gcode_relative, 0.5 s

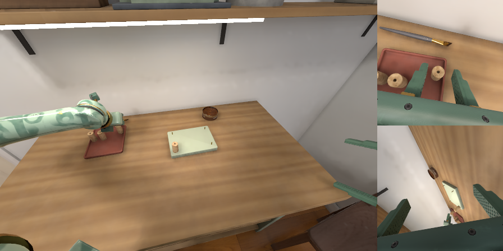R 490 -288 180, 60 65 -46, -50 -14 -85, 110. L 515 483 74, 57 33 -75, 49 -87 -1, 42. Base. Head 19 43. Camera 179 27 496, 69 24 -68, 32 -95 0

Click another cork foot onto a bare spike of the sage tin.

T2 G91 G1 X8.6 Y5.7 Z-38.6 A0.1 B-0.2 C0.0 S42.2
